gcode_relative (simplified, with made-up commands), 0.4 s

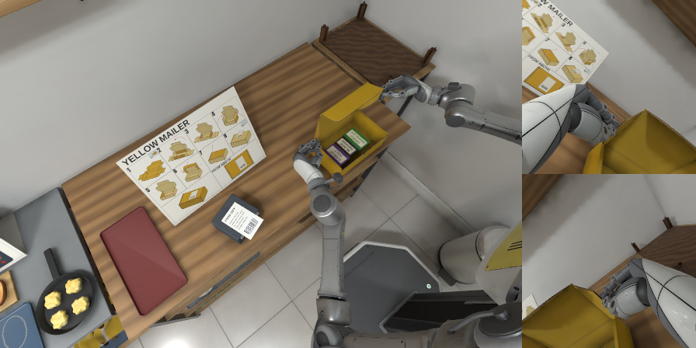R 608 -260 160, 39 88 -26, 92 -40 0, 0, tips 19 52 131, 25 61 136, 6 50 133, -12 55 131. L 599 64 161, 43 -86 -26, -89 -45 0, 0, tips 18 -47 133, 25 -54 136, 7 -53 136, -11 -51 132. Base. Camera 311 451 916, 37 -22 -90, -59 -80 -5

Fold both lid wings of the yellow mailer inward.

T1 G91 G1 X-9.3 Y36.7 Z0.5
T1 M100 (thumb) -0.6 -0.2 0.9
T1 M100 (index) 0.2 0.8 -0.1
T1 M100 (middle) 0.3 3.2 0.6
T1 M100 (ring) 0.0 0.8 0.5
T2 G91 G1 X-7.7 Y-36.3 Z1.0
T2 M100 (thumb) -0.5 6.5 1.7
T2 M100 (index) 0.9 -5.5 1.8
T2 M100 (middle) 0.1 -4.1 0.4
T2 M100 (ring) 0.0 -4.0 0.5
